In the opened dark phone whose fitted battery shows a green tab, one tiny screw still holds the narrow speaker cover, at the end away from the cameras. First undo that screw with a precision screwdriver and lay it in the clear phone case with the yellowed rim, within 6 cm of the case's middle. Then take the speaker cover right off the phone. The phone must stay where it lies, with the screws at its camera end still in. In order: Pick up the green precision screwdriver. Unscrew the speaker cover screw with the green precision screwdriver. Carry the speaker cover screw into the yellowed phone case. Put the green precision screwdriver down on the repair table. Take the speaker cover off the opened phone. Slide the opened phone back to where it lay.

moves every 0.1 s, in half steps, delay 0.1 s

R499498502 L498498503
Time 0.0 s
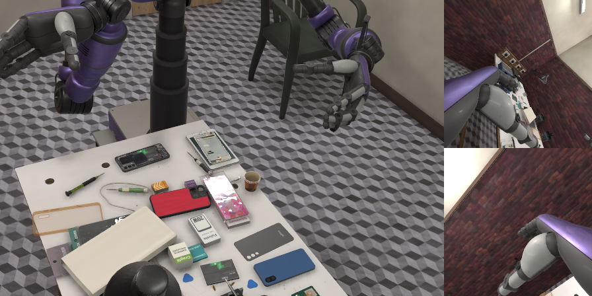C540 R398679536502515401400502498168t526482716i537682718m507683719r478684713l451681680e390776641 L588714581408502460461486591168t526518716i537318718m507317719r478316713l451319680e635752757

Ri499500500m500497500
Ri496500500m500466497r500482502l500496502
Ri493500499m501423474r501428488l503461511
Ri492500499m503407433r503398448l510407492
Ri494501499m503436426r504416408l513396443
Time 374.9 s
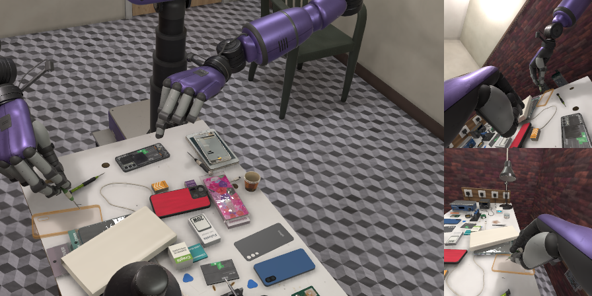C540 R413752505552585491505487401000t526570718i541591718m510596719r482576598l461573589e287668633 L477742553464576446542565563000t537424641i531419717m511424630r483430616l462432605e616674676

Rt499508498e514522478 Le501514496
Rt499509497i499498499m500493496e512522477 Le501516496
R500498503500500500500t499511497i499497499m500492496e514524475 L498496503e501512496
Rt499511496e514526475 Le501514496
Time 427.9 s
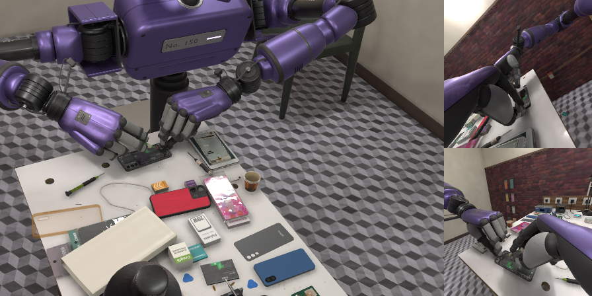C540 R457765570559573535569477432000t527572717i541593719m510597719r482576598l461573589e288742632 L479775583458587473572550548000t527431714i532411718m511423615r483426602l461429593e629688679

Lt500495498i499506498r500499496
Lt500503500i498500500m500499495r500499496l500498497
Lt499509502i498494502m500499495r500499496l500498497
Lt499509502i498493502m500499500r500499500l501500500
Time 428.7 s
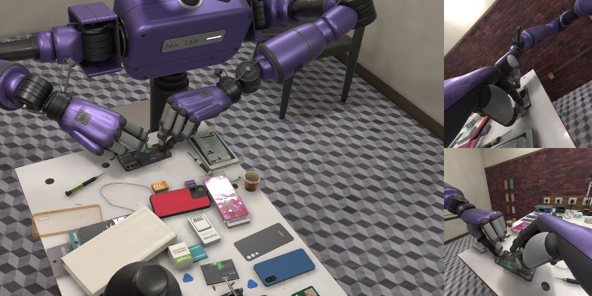C540 R457765570559573535569477432000t527572717i541593719m510597719r482576598l461573589e288742632 L479775583458587472572550548000t527434714i530407720m511422613r484426601l461428591e629687679

Lt501497502i502490502
Lt501497502i503493501r499500500
Lt501500502i503495500l501500500
Lt500507503i503498500
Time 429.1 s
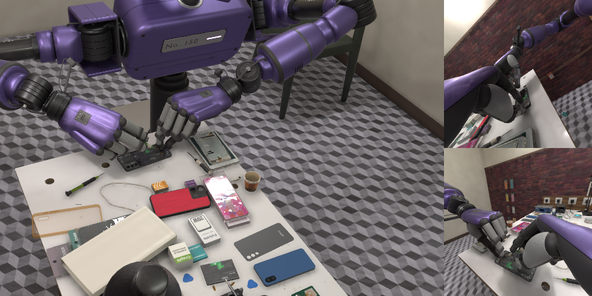C540 R457765570559573535569477432000t527572717i541593719m510597719r482576598l461573589e288742632 L479775583459587473572550548000t527429717i533393722m511422616r483427603l462429593e629687679

Rt501508498 Lt499514504i503503499
Rt501510497i499496499m500494497 Lt498520503i502505498
Rt501507498i499498499m500495498 Lt498517502
Rt501508498i499497499 Lt499513501i500503499
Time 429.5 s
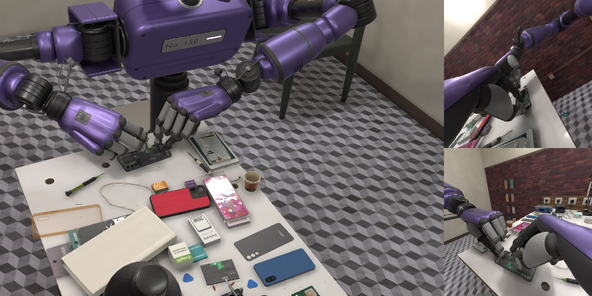C540 R457765570559573535569477432000t527572717i541593719m510597719r482576598l461573589e288742632 L479774583458587472572550548000t527433718i537396720m511422616r483427603l462429593e629687679

Rt501509497i499496499m500494497 Lt499515502
Rt500506498i499497499m500495498 Lt499516502
Lt499517504i500501500l501500500
Lt499515504
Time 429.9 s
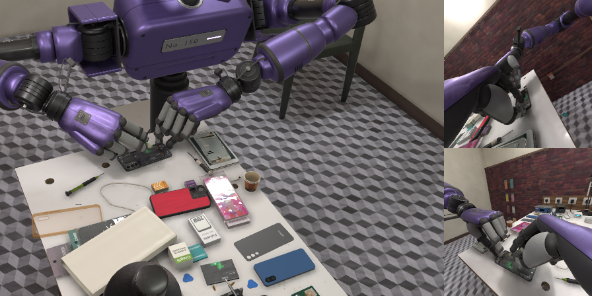C540 R457765570559573535569477432000t527572717i541593719m511597720r482576598l461573589e288742632 L479774583458587472572550548000t526435716i537398720m511422616r483427603l462429593e629687679

R502500504t501507498 Lt500511505
R504504505 Lt500509504
R505506506 Lt500508504
R505506506 Lt500510503
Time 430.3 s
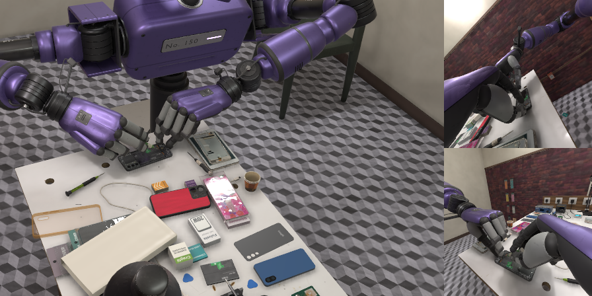C540 R457765570559573535569477432000t527572717i541593719m511597720r482576598l461573589e288742632 L479774583458587472572550548000t527435718i537398720m511422616r483427603l462429593e629686680

R505506506t501509497i499497499m500494497 Lt500511502
Rt501510497i499496499 Lt500510500
R504504505t501511496m500493497
Lt500510500
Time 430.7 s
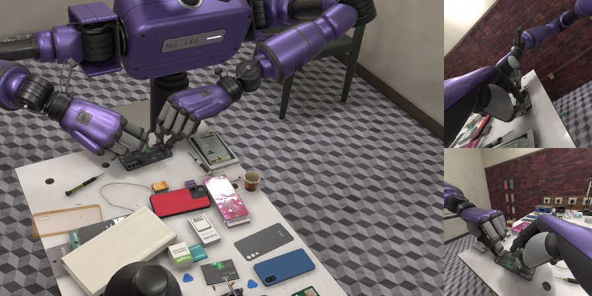C540 R457766570559573534569477431000t527572717i541593718m511597719r482576598l461573589e288742632 L479774583459587472572550548000t527434718i537398720m511422616r483427603l462429593e629686680

Lt500511501
R505504506 Lt500510502
Lt500508503
Lt500506504
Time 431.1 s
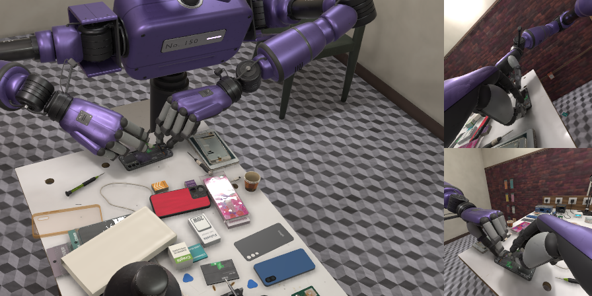C540 R458766570559573535569477431000t527572717i541592719m511596719r482576598l461573589e288742632 L479774583459587472572550548000t527436716i537398720m511422616r483427603l462429593e629686680

Lt501501503
Lt501500503
Lt501502502
Lt500504502
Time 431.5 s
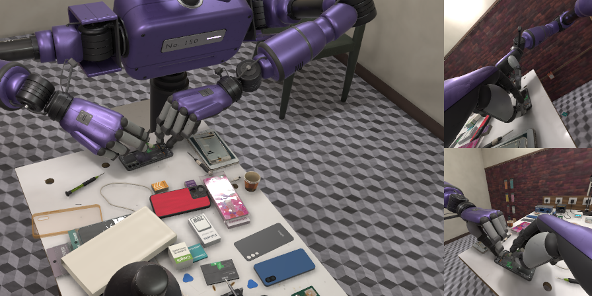C540 R458766570559573535569477431000t527572717i541592719m511596719r482576598l461573589e288742632 L479774583459587473572550548000t527434719i537398720m511422616r483427603l462429593e629685680

R502504504501500498500 Lt500507500
R500508503502498497500 Lt499508500
R499512502505498494500 Lt499507499
R497514500506500492500 Lt499508499
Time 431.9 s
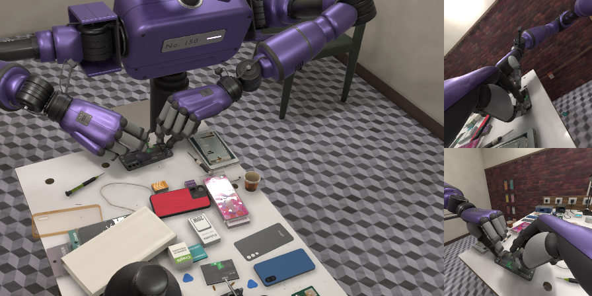C540 R458766570560571536569476432000t527572717i541593719m511596719r482576598l461573589e288742633 L479774583459587473573550548000t527435718i537398720m511422616r483427603l462429593e628686680

R496514502506500492500 Lt499508500
R499514502506500492500 Lt499508502
R499514502506500492500 Lt499507504
R497514500506500492500 Lt500501503
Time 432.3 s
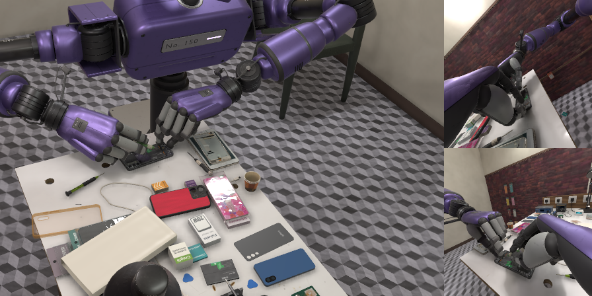C540 R457767570565566538567474431000t527572717i541592719m511596719r482576598l461573589e287743635 L479774583459587473572550548000t527436716i537398720m511422616r483427603l462429593e629686680

R499514502508500493500 Lt501498503
R499514502506500495500 Lt500500503
R498512503505500494500 Lt500502502
Lt499504500
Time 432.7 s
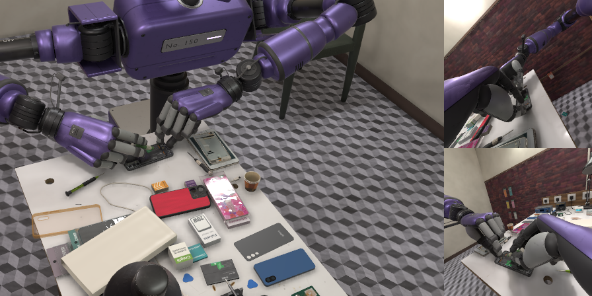C540 R456769569569560541566473429000t527572717i541593719m511596719r482576598l461573589e287744637 L479774583459587473573550548000t527434719i537398720m511422616r483427603l462429593e629685680

Lt499507500
R505504504 Lt499506499
Lt499506499
Lt499506499
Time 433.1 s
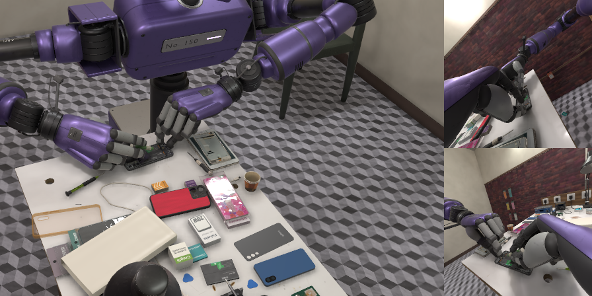C540 R456770569570558541565473429000t527572717i541592719m511596719r482576598l461573589e286744637 L479774583459587473573549548000t527435718i537398720m511422616r483427603l462429593e628685680

R507500508499498504500 Lt499507500
R508496509498500506500
R510494510495500506500 Lt498506503
R510494510495498506500 Lt500499503
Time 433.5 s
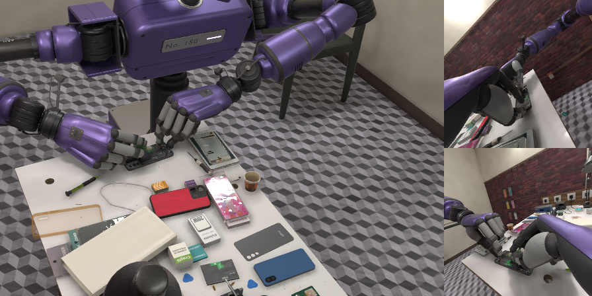C540 R456769569569560541565474429000t527572717i541592719m511596719r482576598l461573589e286744637 L479774583459587473573549548000t527437716i537398720m511422616r483427603l462429593e628686680

R511496508495498506500 Lt500496502
R511498508495498506500 Lt500496502
R510498513495498506500
R510498513496500505500 Lt500500501
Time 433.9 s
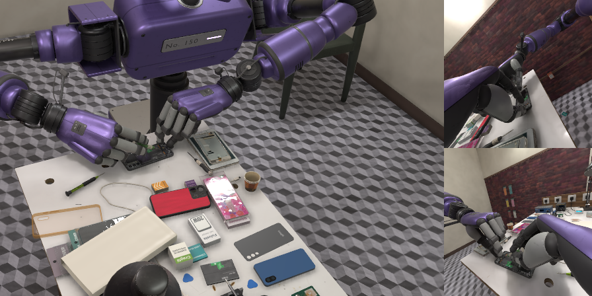C540 R457767570566565539567474430000t527573716i541592719m511596719r482576598l461573589e287743635 L479774583459587473573549548000t527433719i537398720m511422616r483427603l462429593e629685680

Lt499502499
R507508508 Lt498507499
R504514505504498498500 Lt499506499
R499518504506498495500 Lt499506499
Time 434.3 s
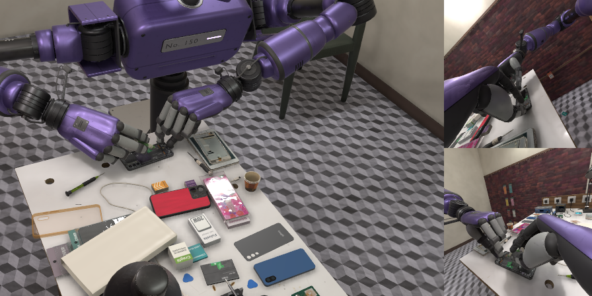C540 R458767570565566537567474430000t527573716i541593719m511596719r482576598l461573589e287742635 L479774583459587473573549548000t526434718i537398720m511422616r483427603l462429593e628685680

R499520502506498492500 Lt499506499
R500520503506498492500 Lt499506501
R499520504505498494500 Lt499505503
R499520504505500494500 Lt500498503
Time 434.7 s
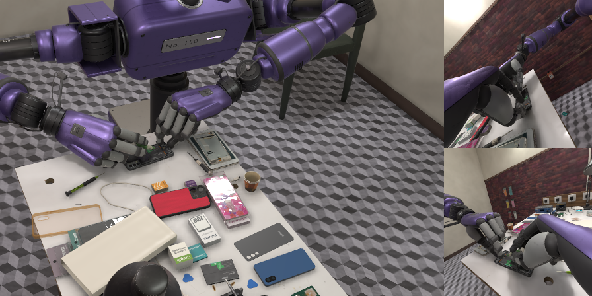C540 R457769569568561540566473430000t526573716i541593719m511596719r482576598l461573589e287743636 L479774583459587473573549548000t526437715i537398720m511422616r483427603l462429593e628686680

R500520503506500495500 Lt500496502
R500520503506500495500 Lt501496502
hold
Lt500499500
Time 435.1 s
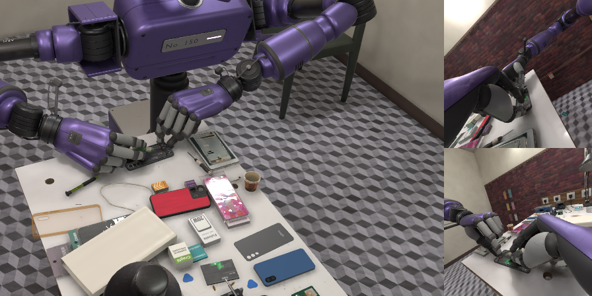C540 R456772569571556542564472428000t526573716i541592719m511597719r482576598l461573589e286744638 L480774583459587473573549548000t526434719i537398720m511422616r483427603l462429593e629685680

Lt500502499
Lt499507499
Lt499506499
R505506506498498503500 Lt499506499
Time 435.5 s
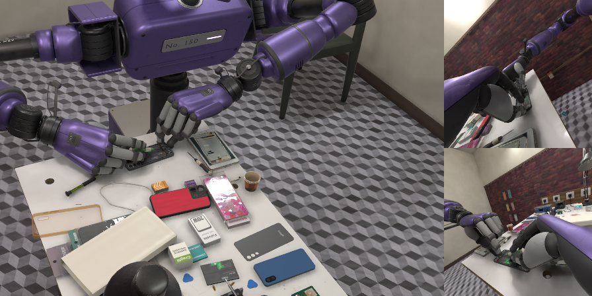C540 R455772569572555543564473428000t526573716i541592719m511597719r482576598l461573589e286744638 L479774583459587473573549548000t526435718i537399720m511422616r483427603l462429593e628684680

R505508506496498505500 Lt499505499
R505508506 Lt499504501
R504508508498498506500 Lt499503503
R504508508498500506500 Lt501496503
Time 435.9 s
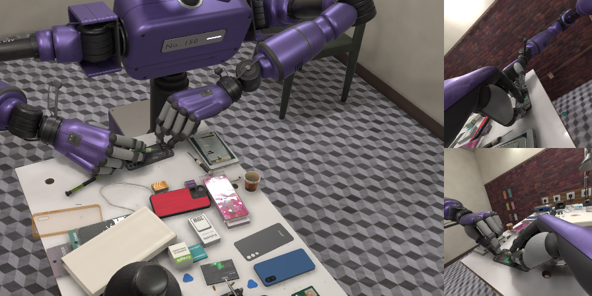C540 R455773569571557542565473429000t526572716i541592718m511597720r482576598l461573589e286744637 L479774583459587473573549548000t526437716i537399720m511422616r483427603l462429593e628685680

R507508508496500505500
Lt501496502
Lt501497501
Lt501499500
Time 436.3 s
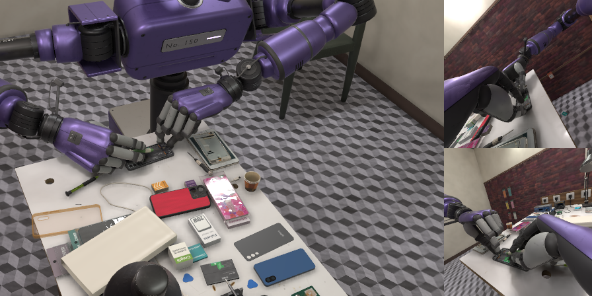C540 R455773569570559541565473429000t526572716i541592718m511597719r482576598l461573589e286744638 L480773583459587473573549548000t526434719i537399720m511422616r483427603l462429593e628685680

Lt499507500
Lt499506499
R508502509499498504500 Lt500505498
R510494510 Lt500505498
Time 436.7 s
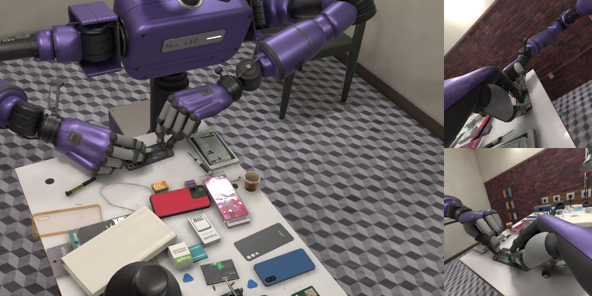C540 R455773569570559541565473429000t526572716i541592718m511597720r482576598l461573589e286744638 L479773583459587473573549548000t526434718i537398720m511422616r483427603l462429593e628684680

R512490511496498505500 Lt500506499
R513488512496498505500 Lt500507502
R513490512 L496508499t500505504
R513490512498498503500 Lt502496503
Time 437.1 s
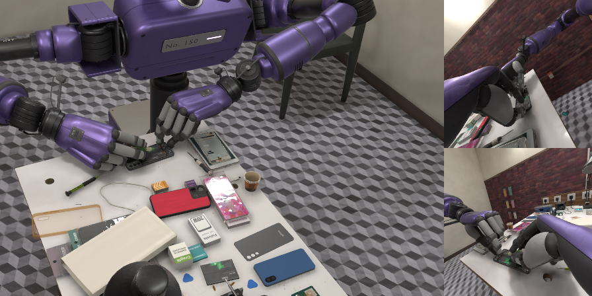C540 R456770569568561540566474429000t526572716i541592718m511596719r482576598l461573589e287743636 L479774583459587473573549548000t526436716i537399720m511422616r483427603l462429593e628685680

R513494512496500505500
R513496512495500506500 Lt502497502
R513498512497498508500
R513500512497498508500 Lt501501501
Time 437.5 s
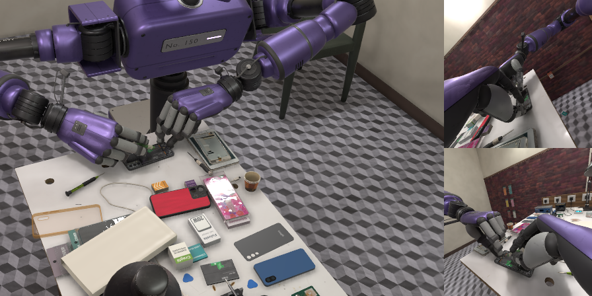C540 R458768570566565538566474430000t526573716i541592718m511596719r482576598l461573589e287742635 L480773583459587473573549548000t527433719i537399720m511422616r483427603l462429593e628684681

R513500512495498506500 L491514496t501504499
R515500514495498506500 Lt500506499
R515502514497498508500 Lt500506499
R514502515497498508500 Lt500506499
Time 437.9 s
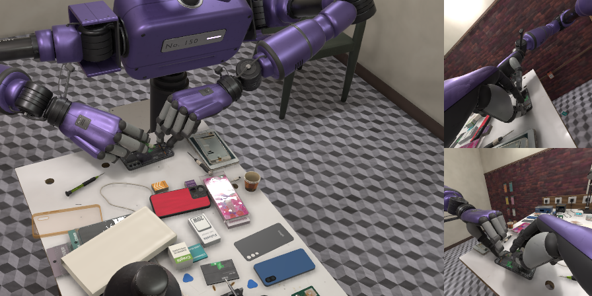C540 R459767571563569536567475430000t526573716i541592718m511596719r482576598l461573589e288741634 L479773583459587473573549548000t527435718i537399720m511422616r483427603l462429593e627684680

R515502516494498508500 L494514498
R515504514495498506500 Lt501504501
R513506512 Lt501503503
Lt502496503
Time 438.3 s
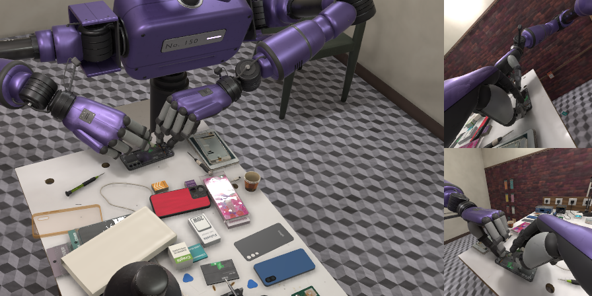C540 R460765572559574533569476431000t526573716i541592718m511596718r482576598l461573589e289741631 L479774583459587473573549548000t526437716i537399720m511422616r483427603l462429593e628684680

hold
Lt502496502
hold
hold
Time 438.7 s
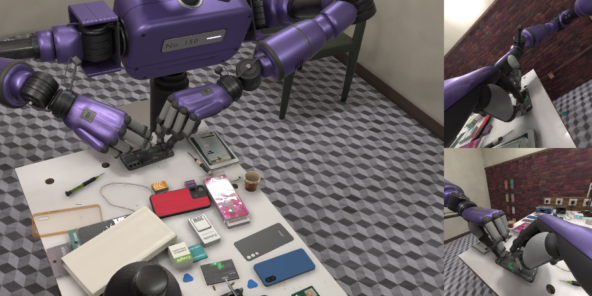C540 R460765572559574533569476432000t526573716i541592718m511595718r482576598l461573589e289741631 L480773583459587473573549548000t527434719i537399720m511422616r483427603l462429593e628683681

L490516497
hold
R507514508502498501500
R505518506504498498500
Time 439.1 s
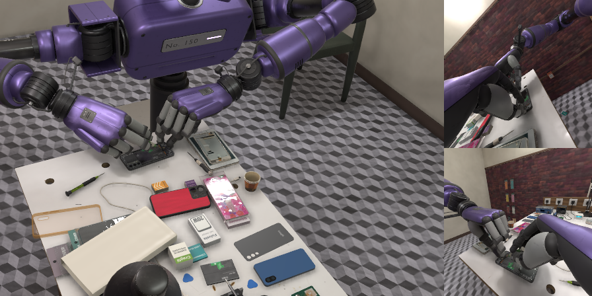C540 R460765572559574533569476432000t526573716i541592718m511595718r482576598l461573589e289741631 L479773583460587473573549548000t527434720i537399720m511422616r483427603l462429593e627683681

R501522506506498495500
R498528503507498490500
R496532502510498487500
R496534502512500487500
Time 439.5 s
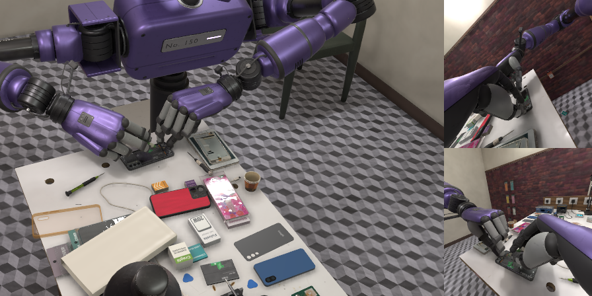C540 R459767571563569536568474431000t526573716i541592718m511595718r482576598l461573589e287741634 L479773583460587473573549548000t527434720i537399720m511422616r483427603l462429593e627683681

R498534503511500488500
R499532504511498488500
R501530506510498490500
R505524506506500495500
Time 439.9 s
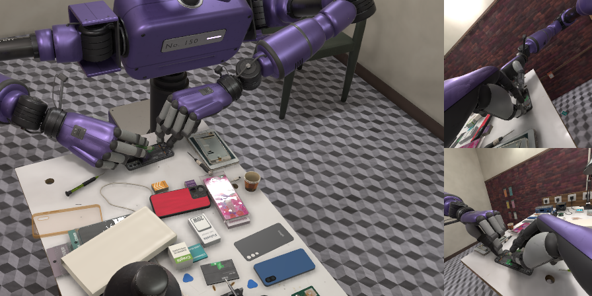C540 R457771570570558541565472429000t526573716i541592718m511595718r482576598l461573589e286743637 L479773583460587473573549548000t527434720i537399720m511422616r483427603l462429593e627683681

hold
hold
hold
R507506510 L491514496
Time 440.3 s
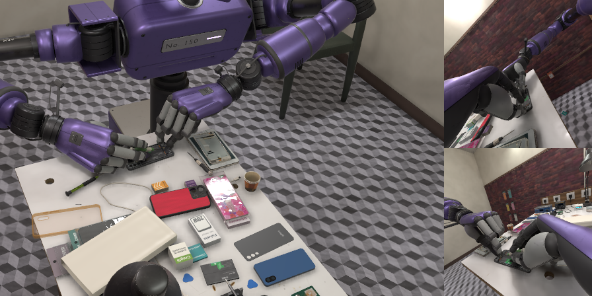C540 R457772569572556542564472428000t526573716i541592718m510595718r482576598l461573589e286743637 L479773583460587473573549548000t527434720i537399720m511422616r483427603l462429593e627683681

R506502509 L491512496
R505498506 L491510498
R504496505 L491508498
R502492504 L492506497
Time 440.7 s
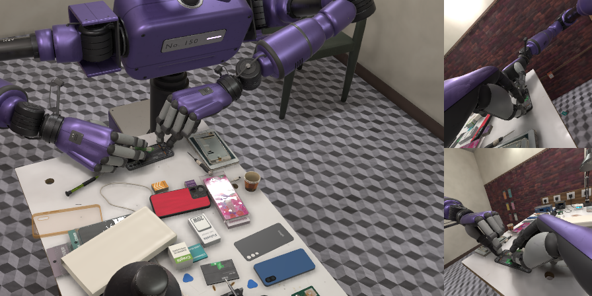C540 R457771570571556542564473428000t526573716i542592719m511595719r482576598l461573589e286743637 L479773583460587473573549548000t527434720i537399720m511422616r483427603l462429593e627682681

R500486503
R496474499e508504476
R489462492500500503500 L497504500
R484452478498506513500
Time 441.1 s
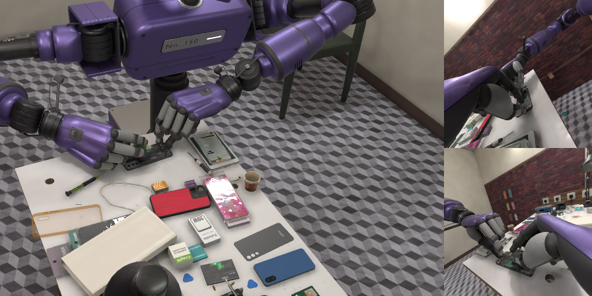C540 R456767570570557542565473428000t526573716i542593719m511595718r482576598l461573589e286744637 L478773582459587473573549548000t528431719i537399720m511422616r483427603l462429593e627684680

R484450471495514524500 Lt501501500
R488454469494516528500
R491460468493518530500
R492466467491518528500 L497500500
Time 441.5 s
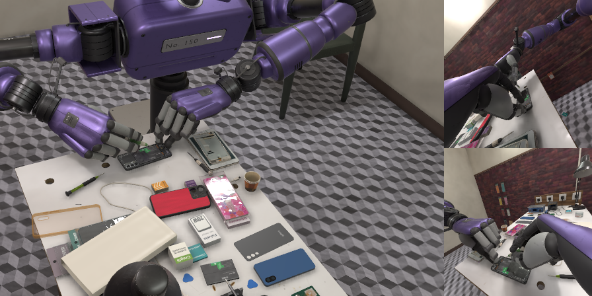C540 R453759564565568535561481423000t527573716i542593719m511595718r482576598l461573589e287741635 L478773582459587473573550548000t528431719i537399720m511422616r483427603l462429593e628685680

R493466470491516528500 L496500499
R491468468493516530500 L494502498
R494468468493518530500 L494502498
R496470469493516530500 L494500498
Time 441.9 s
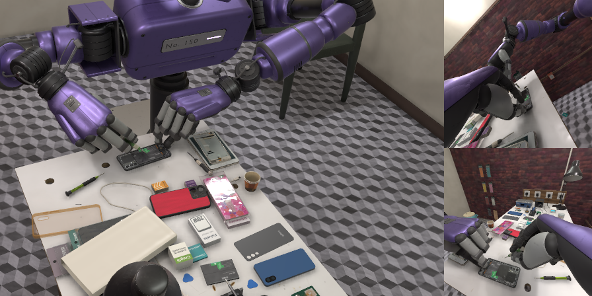C540 R449752554550583522551492414000t527573716i542593719m511595718r482576598l461573589e294738621 L478773582459587473573550548000t529431719i537399720m511422616r483427603l462429593e627685679

R497474470493516530500 L491500498
R500484473492516531500 L494500498
R504490475492516531500 L494500498
R504496478493516532500
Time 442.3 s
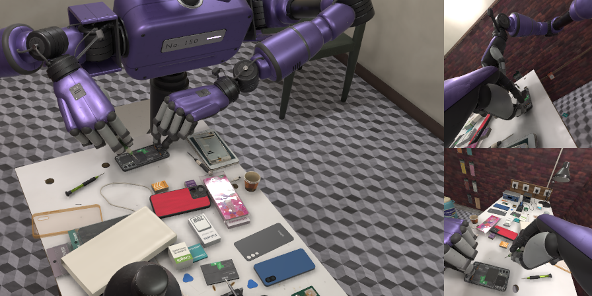C540 R448749548536592513541497409000t527573716i542593719m511595718r482576598l461573589e302736608 L477773581459587473573550548000t529431719i537399720m511422616r483427603l462429593e626685678

R504500478495516534500e584472408 L494502501e500516490
R506504479496516532500
R507506480493516532500
R507510480493516532500
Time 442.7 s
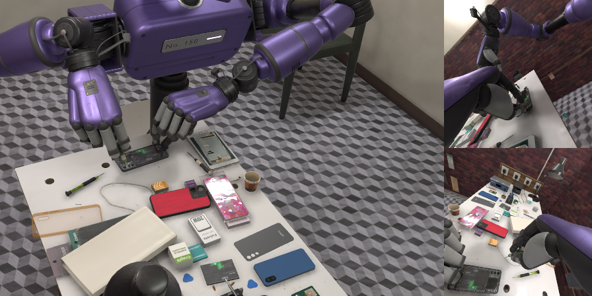C540 R447749542516598506528502404000t527573716i542593719m511595718r482576598l461573589e316730592 L476773581459587473572550548000t529431719i537399720m511422616r483427603l462429593e626685678

R509512482493516532500 L499500502
R509514482495516534500
R509516482495516534500e592466444 Le499512492
R508512483494514531500e578456459
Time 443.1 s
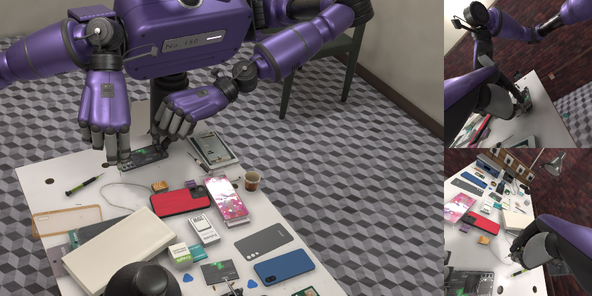C540 R447752537495600502514503401000t527573716i542593719m511595718r482576598l461573589e333724579 L476773581459587473572550548000t529431719i537399720m511422616r483427603l462429593e626685678

R505508486494512525500e564456471
R504508491496510519500e554464478
R503508492496506515500e545472483
R501504496496502509500e527484490
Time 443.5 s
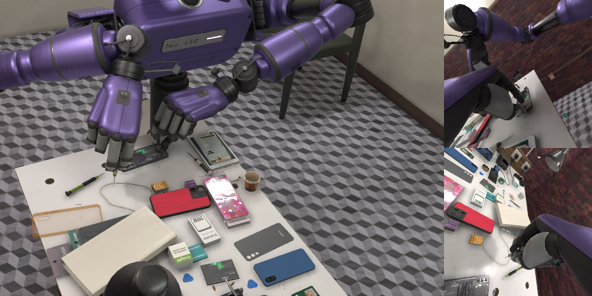C540 R447754533476597501503502400000t527573716i542593719m511595718r482576598l461573589e345714574 L476773581459587473572550548000t529431719i537399720m511422616r483427603l462429593e626685678

R500500500498500503500
hold
Rt501508498i499497499m500496499
Rt500505499i499498499m500497499 L500498503
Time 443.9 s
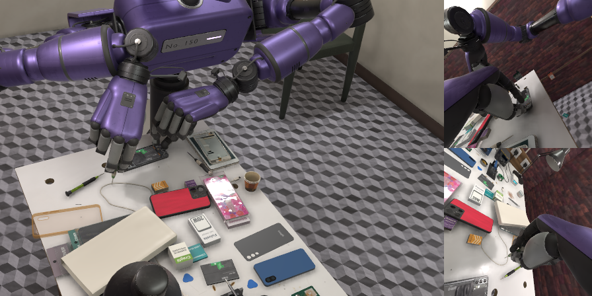C540 R447755533472596500501500400000t527573716i542593719m511595718r482576598l461573589e348712573 L476773581459587473572550548000t529431719i537399720m511422616r483427603l462429593e626685678

Rt500504499i499499499m500498499 L508490509
Rt500503499 L522480517
R500502503t500502499l501499501e508498496 L535468526
R500506503r500499501e504496498 L546462532
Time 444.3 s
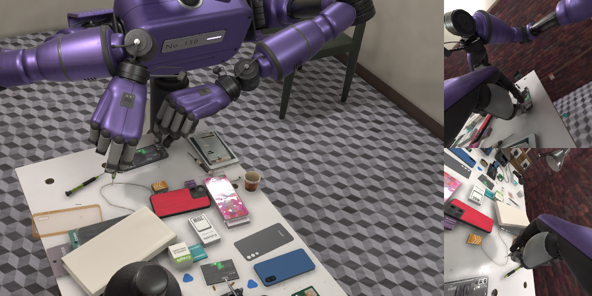C540 R447755532472596500501500400000t527573717i542594719m510596719r482576598l461573589e347712573 L478772582458587472572550548000t529432719i537399720m511422616r483427603l462429593e628684681

R499510502i499499500m500498500r500499502l502499502e507496498 L550462537
R499512502t500502500r500499503l502499502e507496498 L551464535
R499508502t500501500r500499503l502499503e506492499 L551468535
R500506503e510494497 L550470537
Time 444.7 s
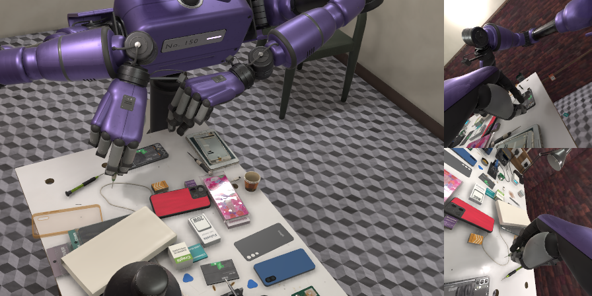C540 R447758532472596500501501400000t526572717i541594719m510596719r483574601l462572591e346709575 L491762591458586471572551547000t529432719i537399720m511422616r483427603l462429593e637675696

R504506505498502496500r500499502e507496498 L551472538
R507504508l501500501e504494498 L553476539
R510504507500500497500e515488496 L553476539
R515504504500500497500e520490493 L553476537
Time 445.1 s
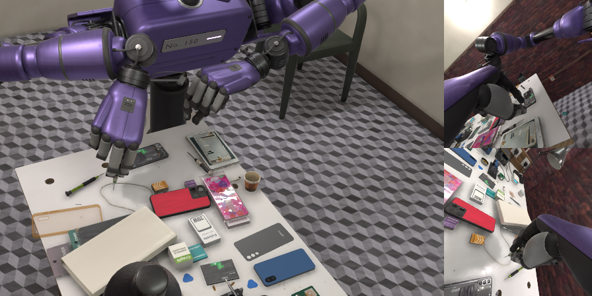C540 R448760533474597499501500400000t527572717i541594719m510595719r483573603l462571593e346706576 L503757599457586471571552547000t529432719i537399720m511422616r483427603l462429593e643669711

R519506502r500500501e526492489 L548478533
R519508502500500497500e523488492 L538482529
R520510503501500496500t500503499 L530486523
R518512503499500494500t500504499i500497499r499500499l500500499 L524488518
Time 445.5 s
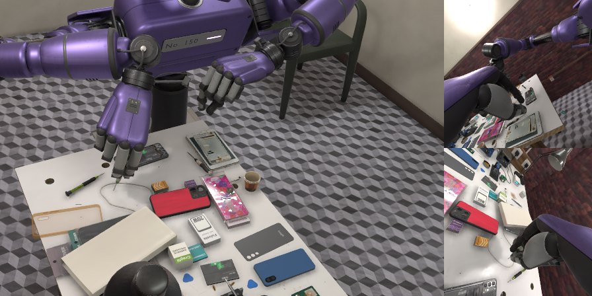C540 R452761533475597500500500400000t527571717i541595719m510594718r483573604l463571594e348703576 L513752606457586471571552547000t529432719i537399720m511422616r483427603l462429593e646663724

R519514502499500494500m501500500r499500498 L513494510
R516516502r499501497l500501498
R516516502501500496500
R513516502499500494500
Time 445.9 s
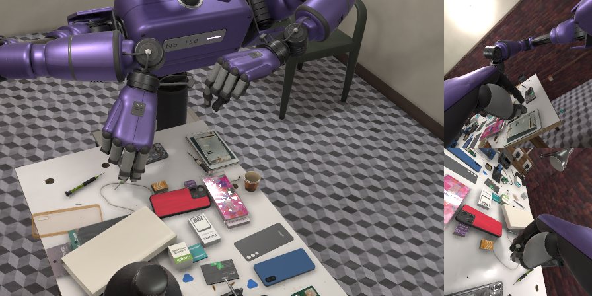C540 R456763533477597500500500400000t527572717i543597720m510591716r482574602l462571593e350703574 L515751607458586472572551547000t529432719i537399720m511422616r483427603l462429593e645661726

R509512502
L499496502
hold
Rm501506504r500500499
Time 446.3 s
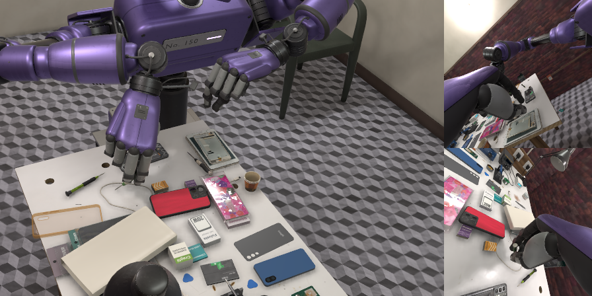C540 R458765533478598499500499400000t527571717i544599721m510589715r482574601l462572592e352704574 L515751607458587472572550548000t529432719i537399720m511422616r483427603l462429593e643659726

hold
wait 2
L499500502
hold
hold
